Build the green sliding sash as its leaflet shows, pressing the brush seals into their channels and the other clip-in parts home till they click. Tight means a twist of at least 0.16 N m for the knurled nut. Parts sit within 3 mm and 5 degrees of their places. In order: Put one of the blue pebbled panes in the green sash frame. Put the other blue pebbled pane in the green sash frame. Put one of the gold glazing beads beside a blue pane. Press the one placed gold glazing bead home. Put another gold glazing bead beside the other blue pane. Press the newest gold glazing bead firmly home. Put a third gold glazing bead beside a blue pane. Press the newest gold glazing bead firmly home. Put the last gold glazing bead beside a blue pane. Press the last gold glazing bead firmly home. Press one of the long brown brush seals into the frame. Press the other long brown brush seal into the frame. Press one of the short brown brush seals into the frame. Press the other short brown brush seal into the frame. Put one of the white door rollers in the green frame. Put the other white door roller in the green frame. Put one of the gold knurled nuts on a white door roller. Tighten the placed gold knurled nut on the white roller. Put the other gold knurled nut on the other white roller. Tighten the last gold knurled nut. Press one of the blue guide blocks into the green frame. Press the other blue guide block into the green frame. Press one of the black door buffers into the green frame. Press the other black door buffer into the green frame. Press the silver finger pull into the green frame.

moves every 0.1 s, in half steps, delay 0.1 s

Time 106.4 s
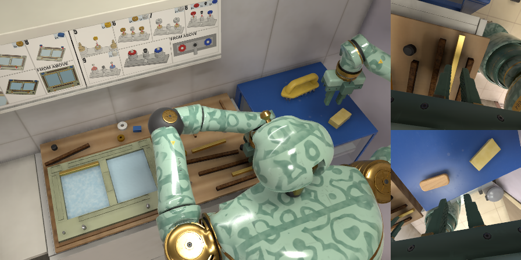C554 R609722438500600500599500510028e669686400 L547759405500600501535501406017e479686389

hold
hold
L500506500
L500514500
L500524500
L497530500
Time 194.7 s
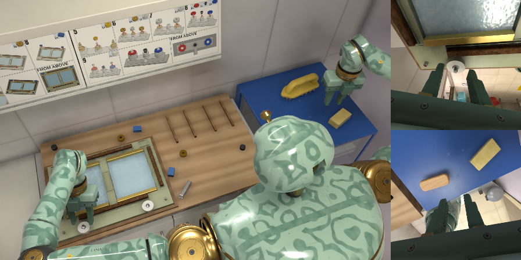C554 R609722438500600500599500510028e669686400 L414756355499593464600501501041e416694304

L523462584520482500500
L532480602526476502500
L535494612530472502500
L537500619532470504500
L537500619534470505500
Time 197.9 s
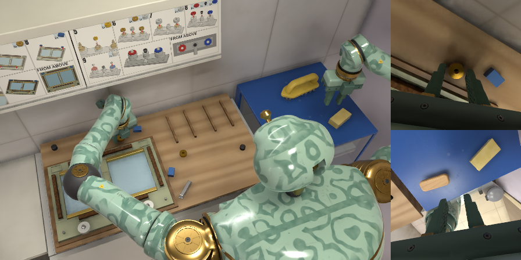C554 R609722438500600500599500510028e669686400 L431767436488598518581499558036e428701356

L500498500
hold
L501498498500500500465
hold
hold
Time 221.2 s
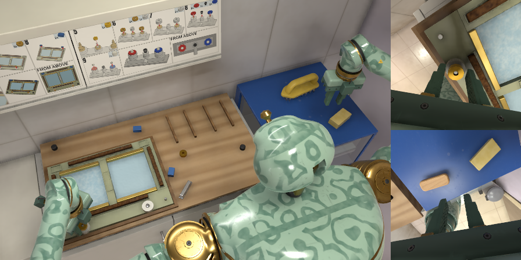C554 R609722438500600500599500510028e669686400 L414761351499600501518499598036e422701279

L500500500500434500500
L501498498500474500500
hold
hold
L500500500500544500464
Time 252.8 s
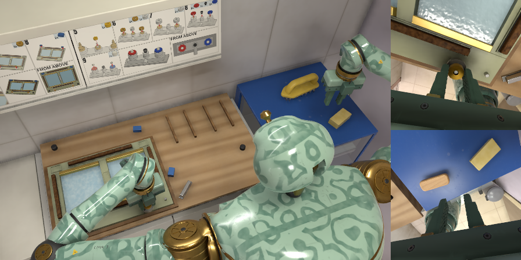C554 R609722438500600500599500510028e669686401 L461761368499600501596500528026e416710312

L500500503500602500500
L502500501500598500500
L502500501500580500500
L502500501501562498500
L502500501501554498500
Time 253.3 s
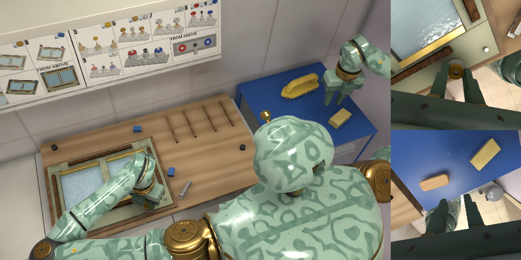C554 R609722438500600500599500510028e669686401 L460761368499600501588501453026e416708312

L502500501500552500500
L502500501500552500500
L502500501501550498500
L502500501501550498500
L503500500500550500500
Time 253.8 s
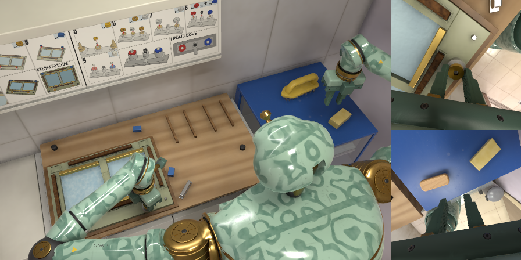C554 R609722438500600500599500510028e669686401 L460761368499600501557501418026e415707312

L503500500500552500500
L503500500500550500500
L503500500500538500500
L500498500500498500500
hold
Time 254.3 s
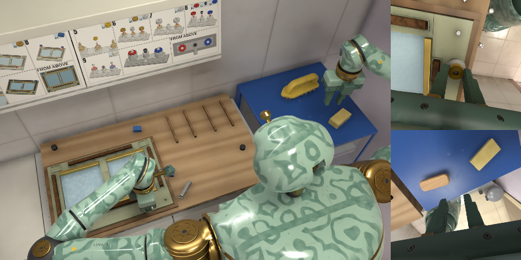C554 R609722438500600500599500510028e669686401 L460761369499600501530501405026e415707312

hold
hold
hold
L500500500500508500500
L500500500500518500500
L500500500500524500500
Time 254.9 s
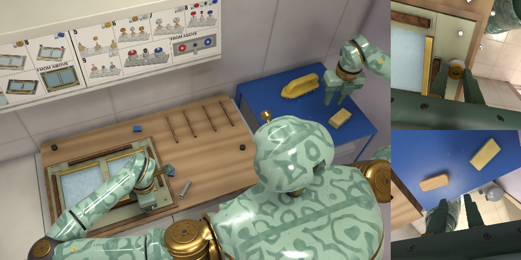C554 R609722438500600500599500510028e669686401 L460761369499600501530501405026e415707312

L500500500500498500500
hold
L500500500500492500500
hold
hold
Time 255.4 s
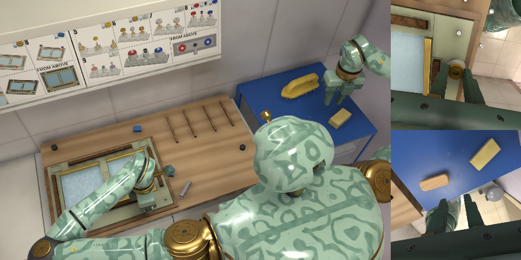C554 R609722438500600500599500510028e669686401 L460761369499600501529501404025e415707312

L500500500500508500500
L500500500500518500500
L500500500500526500500
L500500500500492500500
hold
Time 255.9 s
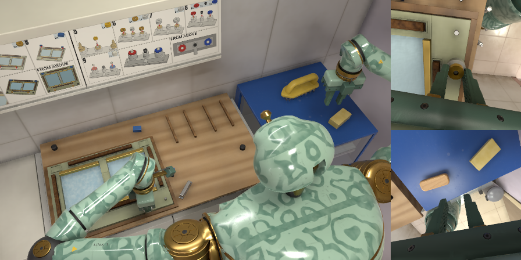C554 R609722438500600500599500510028e669686401 L460761369499600501520501402026e415707312

L500500500500490500500
hold
hold
L500500500500510500500
L500500500500520500500
L500500500500500500500
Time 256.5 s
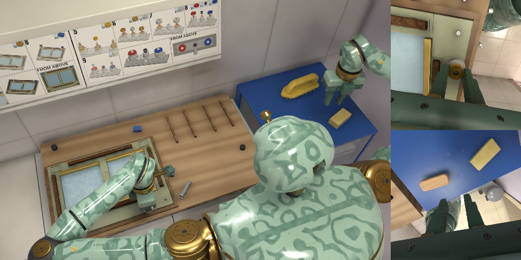C554 R609722438500600500599500510028e669686401 L460761369499600501525501403026e415707312

hold
hold
hold
hold
L500500500500490500510
L500500500500450500500
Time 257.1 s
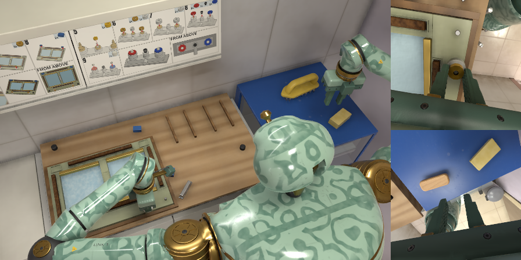C554 R609722438500600500599500510028e669686401 L460761369499600500527501404031e415707312

L501500498500408500500
L501500498503386500500
L503500500503380500500
L501498498500380500500
L501498498500380500500
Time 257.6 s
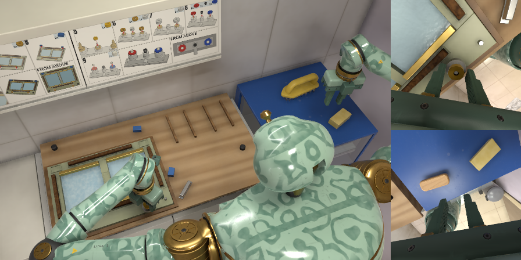C554 R609722438500600500599500510028e669686401 L461761369500600501591501459036e416709312

L500500500500380500500
L501500498500388500500
L501500498500428500500
L500500500500472500500
hold
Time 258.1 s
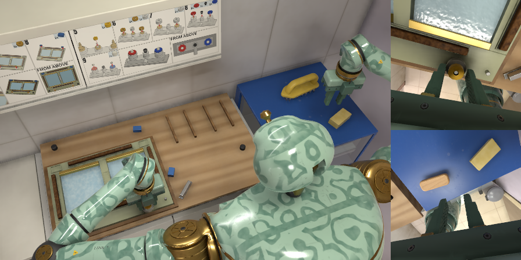C554 R609722438500600500599500510028e669686401 L461761368499600501590500543036e416712311

hold
L501498498500522500465
L501498498500544500500
L500500500500552500500
L500500500500496500500
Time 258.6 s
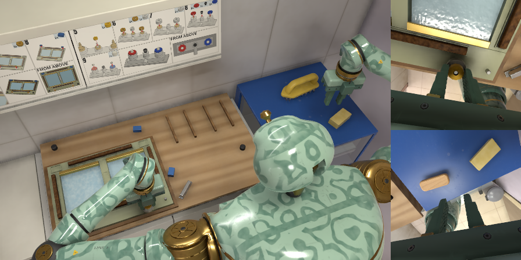C554 R609722438500600500599500510028e669686401 L461761368499600501597500525026e416711312

hold
hold
hold
hold
L501500498500510500500
L501500498500518500500
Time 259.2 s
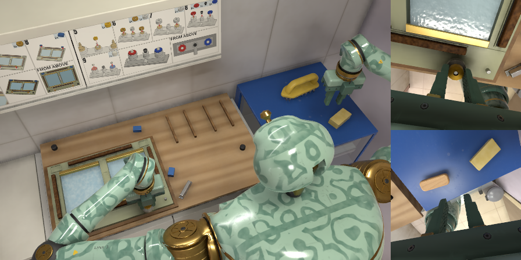C554 R609722438500600500599500510028e669686401 L460761369499600501595500530025e416711312

L500500500500500500500
hold
hold
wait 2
L500500500500508500500
L500500500500518500500
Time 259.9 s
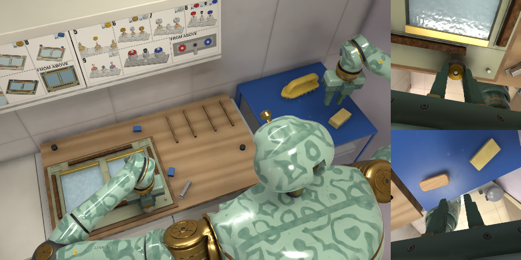C554 R609722438500600500599500510028e669686401 L460761369499600501596500529025e416711312

L500500500500526500500
L500500500500492500500
L500500500500482500500
hold
hold
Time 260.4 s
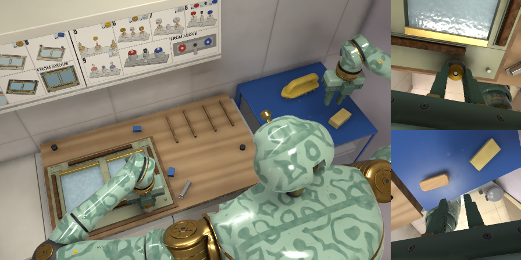C554 R609722438500600500599500510028e669686401 L460761369499600501596500528025e416711312

hold
L501500498500508500500
L501500498500518500500
L501500498500526500500
L500500500500492500500
hold
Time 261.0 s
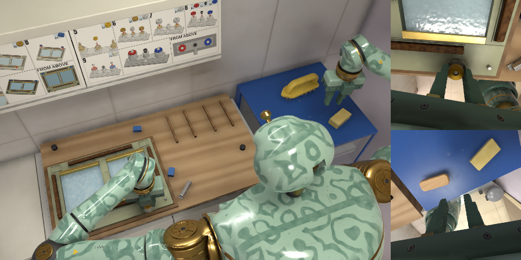C554 R609722438500600500599500510028e669686401 L460761369499600501597501523026e416711312

L500500500500490500500
hold
hold
L501500498500452500510
L501498498500402500500
L501498498500380500500
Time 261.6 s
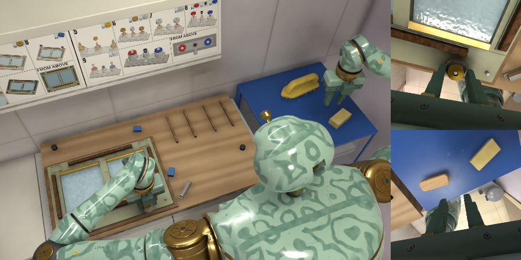C554 R609722438500600500599500510028e669686401 L461761369500600501582500557035e416712312

L501500498502380501500
L501500498502380501500
L501500498500380500500
L500500500500380500500
L500500500500388500500
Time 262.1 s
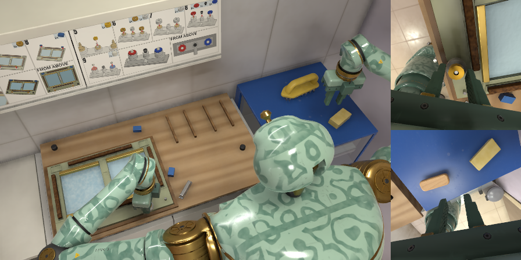C554 R609722438500600500599500510028e669686401 L461761369499600501487499599035e417717312

L498498499500430500500
L500498497500474500500
hold
hold
L500500500500522500465
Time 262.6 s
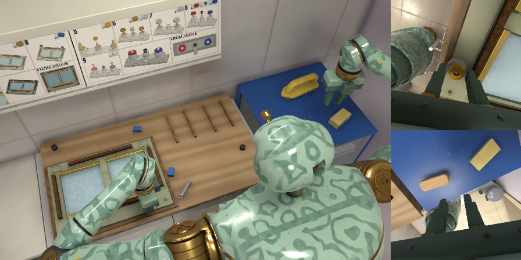C554 R609722438500600500599500510028e669686401 L461761368499600501457498590035e418718311

L500500500500544500500
L500500500500552500500
L500500500500500500500
hold
hold
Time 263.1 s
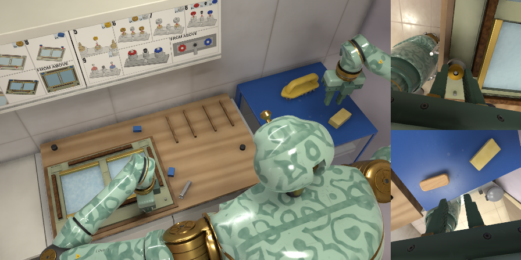C554 R609722438500600500599500510028e669686401 L460761368499600501471499596026e417717311

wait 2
L500498500500502500500
L500498500500510500500
L500498500500518500500
L500500500500498500500
hold
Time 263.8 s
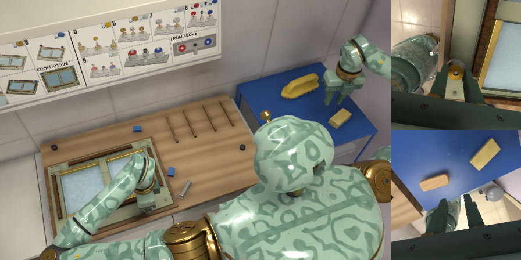C554 R609722438500600500599500510028e669686401 L460761368499600501474499596026e417717311

hold
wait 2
L500500500500508500500
L500500500500518500500
L500500500500526500500
L500500500500492500500
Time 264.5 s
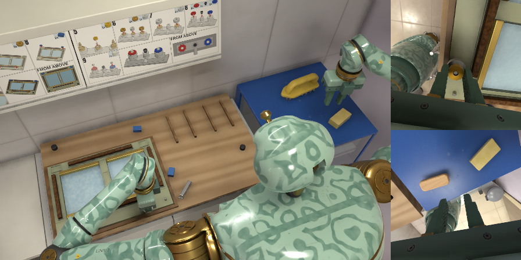C554 R609722438500600500599500510028e669686401 L460761368499600501478499597026e417717312

L500500500500482500500
hold
hold
hold
L500500500500508500500
L500500500500518500500
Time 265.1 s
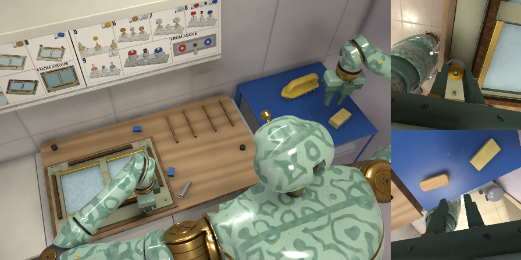C554 R609722438500600500599500510028e669686401 L460761368499600501473499596025e417717312

L500500500500526500500
L500500500500492500500
hold
hold
hold
